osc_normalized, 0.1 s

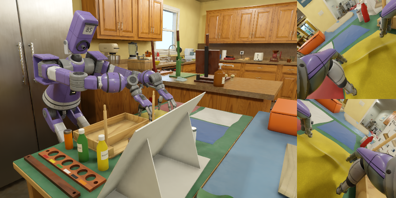R 672 69 26, 0 1 -100, 100 -7 0, 90, tips 15 -7 124, 21 97 127, 4 100 125, -12 101 122. L 682 255 26, 0 0 -100, -100 6 0, 90, tips 15 7 124, 21 -97 127, 4 -100 125, -12 -101 121. Base. Camera 1345 -767 424, -60 76 -26, 78 62 1

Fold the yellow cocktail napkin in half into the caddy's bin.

[-0.010, 0.006, -0.010, -0.005, 0.003, -0.033, -0.88, 0.000, 0.000, 0.000, 0.000, 0.000, 0.000, 0.000, 0.000, 0.000, 0.000, 0.000, 0.000, 0.009, 0.006, -0.011, 0.000, 0.003, -0.025, -0.88, 0.000, 0.000, 0.000, 0.000, 0.000, 0.000, 0.000, 0.000, 0.000, 0.000, 0.000, 0.000, 0.000, 0.000, 0.000]
